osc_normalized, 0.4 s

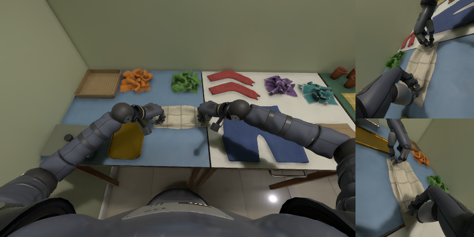R 494 -117 22, 7 7 -100, 71 70 10, 0, tips 14 41 125, 24 50 126, 5 51 126, -10 43 56, -22 42 51. L 481 90 24, 7 -7 -99, -70 71 -10, 0, tips 16 -44 122, 23 -58 125, 5 -53 124, -10 -43 55, -22 -42 51. Base. Head 0 57. Camera 120 0 615, 54 0 -84, 0 -100 0

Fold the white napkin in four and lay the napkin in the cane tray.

[-0.005, 0.003, -0.009, 0.021, -0.017, -0.001, 1.00, 0.000, 0.000, 0.000, 0.000, 0.000, 0.000, 0.000, 0.000, 0.000, 0.000, 0.000, 0.000, 0.000, 0.000, 0.000, -0.006, 0.000, -0.012, -0.024, -0.021, 0.000, 1.00, 0.000, 0.000, 0.000, 0.000, 0.000, 0.000, 0.000, 0.000, 0.000, 0.000, 0.000, 0.000, 0.000, 0.000, 0.000, 0.000, 0.000, 0.000, 0.000, 0.000]
